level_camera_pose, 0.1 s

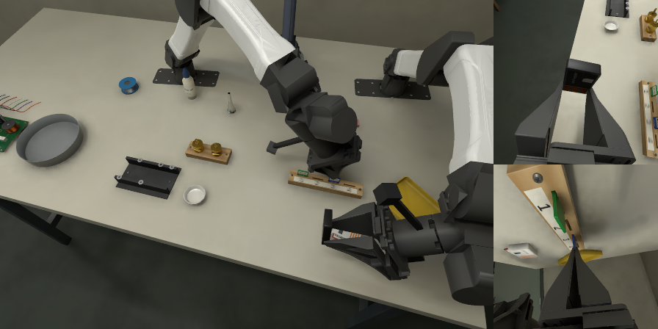R 152 577 346, 61 77 -18, 28 0 96, 1. L 111 487 181, -83 56 6, 20 19 96, 34. Camera 1420, -5 83 55, 100 6 0
R538644336561577482528500596001 L528622295417556506520519596034

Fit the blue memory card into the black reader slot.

R538643337561577482528500596000 L528622295417556506520519596024
